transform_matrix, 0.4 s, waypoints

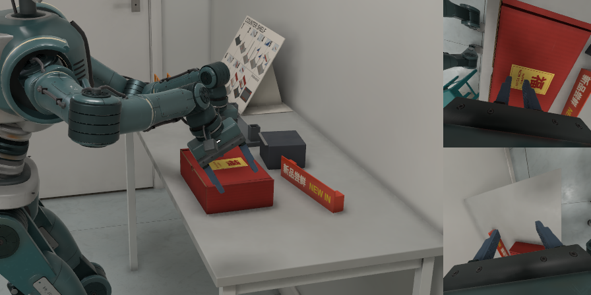R 429 -329 962, 48 0 -88, -88 0 -48, 75. L 470 0 890, 1 1 -100, 100 3 1, 24. Base. Camera -7 -1733 1594, 26 90 -36, 96 -27 1
right matrix: 0.000 -0.878 0.478 0.429 -1.000 -0.001 -0.001 -0.329 0.001 -0.478 -0.878 0.962; gripper: 0.075
left matrix: -0.032 0.999 0.006 0.470 0.999 0.032 0.005 0.000 0.005 0.006 -1.000 0.890; gripper: 0.024
base: 0.000 0.000 0.000

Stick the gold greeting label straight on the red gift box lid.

left matrix: -0.031 0.999 -0.003 0.441 0.999 0.031 0.005 0.044 0.005 -0.003 -1.000 0.957; gripper: 0.060
